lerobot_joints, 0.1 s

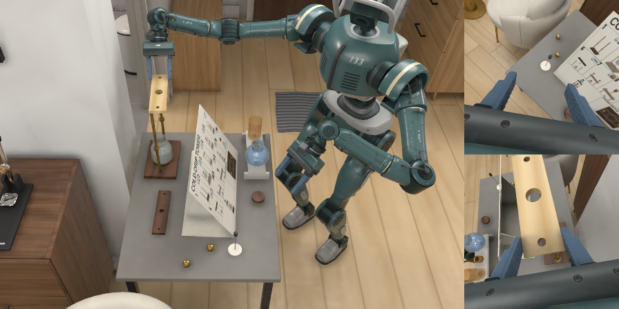R joints 72 45 -27 51 -97 96 -56, 614 -400 392, 38 55 -74, 82 -57 0, 57. L joints 63 49 -55 118 -132 87 52, 529 200 327, 64 -5 -77, -9 -100 0, 74. Torso joints 420. Base. Camera 1233 812 1450, -42 -53 -74, -80 61 2
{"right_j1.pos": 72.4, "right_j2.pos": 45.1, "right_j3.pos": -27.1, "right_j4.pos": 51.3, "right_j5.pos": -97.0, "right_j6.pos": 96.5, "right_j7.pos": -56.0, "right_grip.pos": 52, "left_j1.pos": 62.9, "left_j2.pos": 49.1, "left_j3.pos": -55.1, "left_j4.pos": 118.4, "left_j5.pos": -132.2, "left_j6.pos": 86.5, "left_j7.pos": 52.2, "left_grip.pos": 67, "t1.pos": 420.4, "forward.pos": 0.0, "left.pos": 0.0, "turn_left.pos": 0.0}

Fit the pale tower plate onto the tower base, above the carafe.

{"right_j1.pos": 73.9, "right_j2.pos": 46.1, "right_j3.pos": -27.6, "right_j4.pos": 48.8, "right_j5.pos": -98.2, "right_j6.pos": 95.6, "right_j7.pos": -56.2, "right_grip.pos": 43, "left_j1.pos": 62.9, "left_j2.pos": 49.2, "left_j3.pos": -55.1, "left_j4.pos": 118.4, "left_j5.pos": -132.1, "left_j6.pos": 86.5, "left_j7.pos": 52.2, "left_grip.pos": 67, "t1.pos": 420.4, "forward.pos": 0.1, "left.pos": 0.2, "turn_left.pos": 0.0}
